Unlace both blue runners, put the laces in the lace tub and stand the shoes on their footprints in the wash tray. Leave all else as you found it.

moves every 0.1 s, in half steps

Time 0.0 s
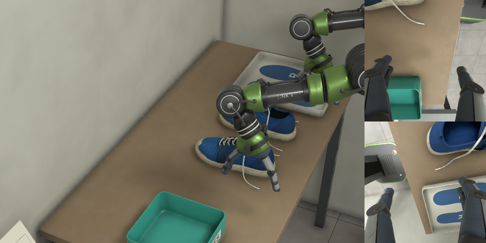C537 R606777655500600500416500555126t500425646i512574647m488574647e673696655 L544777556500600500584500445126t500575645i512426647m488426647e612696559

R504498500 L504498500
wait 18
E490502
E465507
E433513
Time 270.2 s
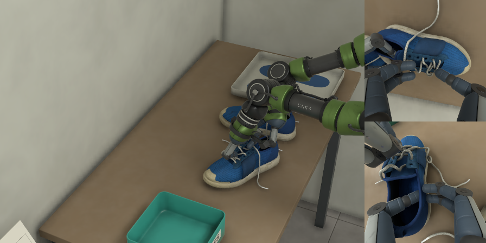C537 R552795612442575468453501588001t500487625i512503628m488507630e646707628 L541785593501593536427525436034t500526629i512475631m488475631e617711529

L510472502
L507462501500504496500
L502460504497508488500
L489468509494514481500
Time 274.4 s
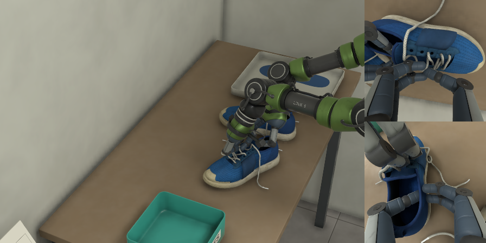C537 R552795612442575468453501588001t500487625i512503628m488507630e646707628 L539788600499593536425523438000t500505630i512493631m488498631e613710533

Lt500482485i500514491m500513490
L500504500
Lt500485488
Lm500511493
hold
L498500501
hold
L498498501
hold
L499496498
L498494496
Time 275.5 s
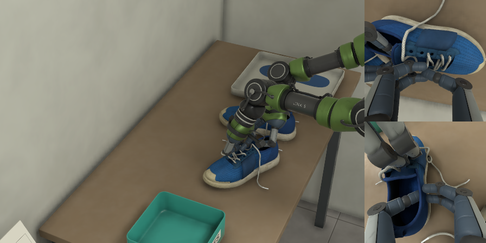C537 R552795612442575468453501588001t500487625i512503628m488507630e646707628 L539788600500593536425524438000t500502628i512495629m488499629e613710533

L500488489
L501484482
L505482472
L509482461
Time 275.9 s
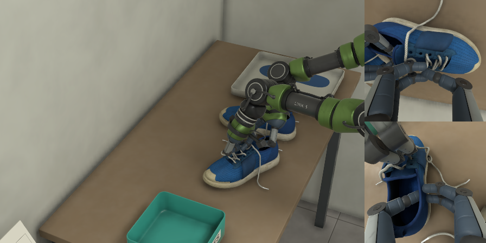C537 R552795612442575468453501588001t500487625i512503628m488507630e646707628 L540787598499593536426523438000t500502628i512494629m488499629e614710531

L510484463
L507488471
hold
L500494491
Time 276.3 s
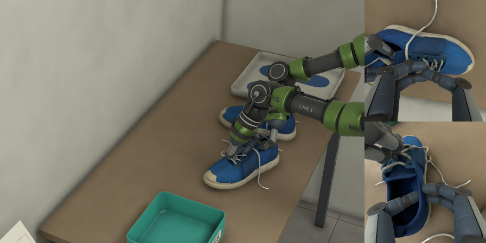C537 R551795611442575468453501588001t500487626i512503628m488507630e646707628 L541786594499593536426524438000t500501628i512494631m488499629e617711528

L499494494i500514491
hold
Lt500487489i500513491
Lt500495494i500506494m500503496
Lt500512500i500492498m500489500
Lt500521501i500483499m500477501
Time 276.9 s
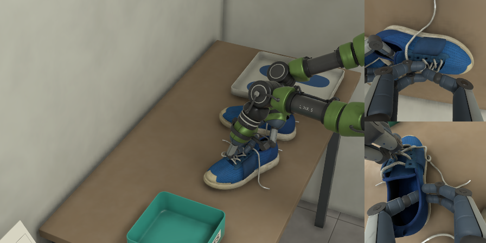C537 R551795611442575468452501588001t500487626i512503628m488507630e646707628 L541785593499593536426523437000t500505627i512489631m488495629e618711528

Lt500520502i500482499
Lt500519502m500484501
L501500502t500510501i500494500
L501500502t500505500m500497500
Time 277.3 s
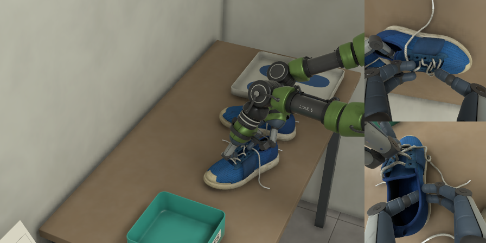C537 R551795611442575468452501588001t500487626i512503628m488507630e646706628 L541785592499593536425523438033t500525629i512475630m488477630e618711528

Lt500501500
L503500503
L504498505
L509486505
